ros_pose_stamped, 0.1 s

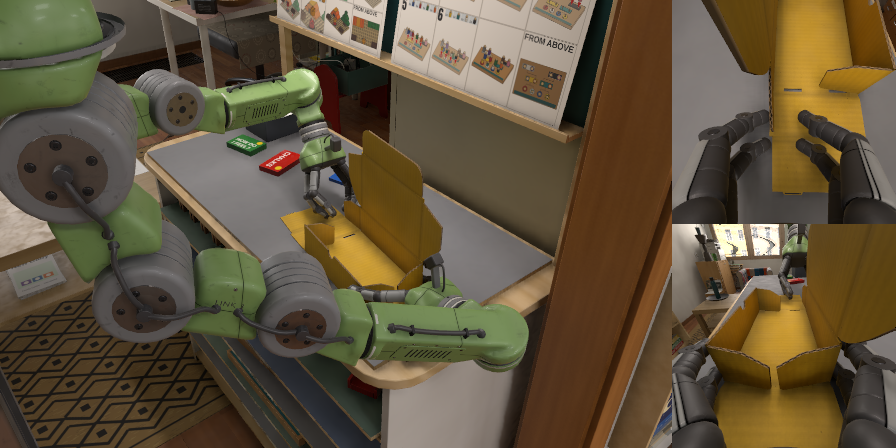R 537 -134 43, 9 96 -27, 100 -9 0, 126, tips 18 -81 140, 18 64 147, -18 61 148, -18 -81 141. L 605 124 39, -7 -57 -82, -99 12 0, 30, tips 19 23 147, 18 -23 147, -18 -23 146, -18 23 147. Base. Camera -8 -737 718, 48 68 -56, 81 -59 -2
right_pose: {position: {x: 0.5368, y: -0.1341, z: 0.0434}, orientation: {x: -0.590, y: -0.537, z: -0.444, w: 0.407}}
right_gripper: {position: 0.1261}
right_thumb: {thumb_x: 0.0183, thumb_y: -0.0813, thumb_z: 0.1396}
right_index: {index_x: 0.0184, index_y: 0.0636, index_z: 0.1473}
right_middle: {middle_x: -0.0184, middle_y: 0.0606, middle_z: 0.1478}
right_ring: {ring_x: -0.0184, ring_y: -0.0806, ring_z: 0.1411}
left_pose: {position: {x: 0.6049, y: 0.1239, z: 0.0390}, orientation: {x: 0.631, y: -0.714, z: 0.201, w: 0.225}}
left_gripper: {position: 0.0299}
left_thumb: {thumb_x: 0.0188, thumb_y: 0.0227, thumb_z: 0.1471}
left_index: {index_x: 0.0184, index_y: -0.0232, index_z: 0.1466}
left_middle: {middle_x: -0.0184, middle_y: -0.0232, middle_z: 0.1464}
left_ring: {ring_x: -0.0184, ring_y: 0.0226, ring_z: 0.1467}
base: {forward: 0.0000, left: 0.0000, turn_left: 0.000}

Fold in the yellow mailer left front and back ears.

right_pose: {position: {x: 0.5361, y: -0.1334, z: 0.0407}, orientation: {x: -0.590, y: -0.538, z: -0.444, w: 0.407}}
right_gripper: {position: 0.1260}
right_thumb: {thumb_x: 0.0183, thumb_y: -0.0799, thumb_z: 0.1402}
right_index: {index_x: 0.0184, index_y: 0.0632, index_z: 0.1473}
right_middle: {middle_x: -0.0184, middle_y: 0.0393, middle_z: 0.1495}
right_ring: {ring_x: -0.0184, ring_y: -0.0623, ring_z: 0.1473}
left_pose: {position: {x: 0.6051, y: 0.1231, z: 0.0388}, orientation: {x: 0.631, y: -0.714, z: 0.201, w: 0.227}}
left_gripper: {position: 0.0294}
left_index: {index_x: 0.0184, index_y: -0.0227, index_z: 0.1466}
left_middle: {middle_x: -0.0184, middle_y: -0.0240, middle_z: 0.1468}
left_ring: {ring_x: -0.0184, ring_y: 0.0233, ring_z: 0.1463}
